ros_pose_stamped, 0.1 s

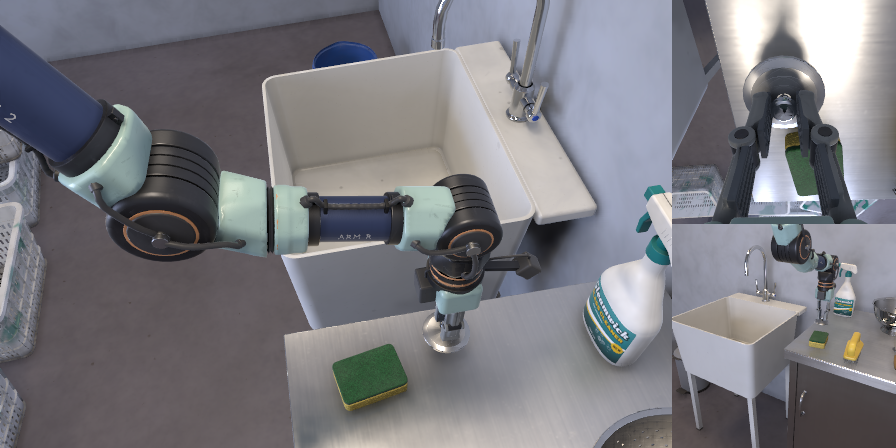R 440 -21 420, 0 0 -100, 0 -100 0, 19. Base. Camera 289 -377 1120, 2 63 -78, 99 -14 -8
pose: {position: {x: 0.4396, y: -0.0214, z: 0.4204}, orientation: {x: 1.000, y: 0.001, z: 0.001, w: 0.001}}
gripper: {position: 0.0186}
base: {forward: 0.0000, left: 0.0000, turn_left: 0.000}

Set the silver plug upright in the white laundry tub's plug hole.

pose: {position: {x: 0.3978, y: 0.0031, z: 0.4344}, orientation: {x: 1.000, y: 0.002, z: -0.002, w: 0.000}}
gripper: {position: 0.0000}
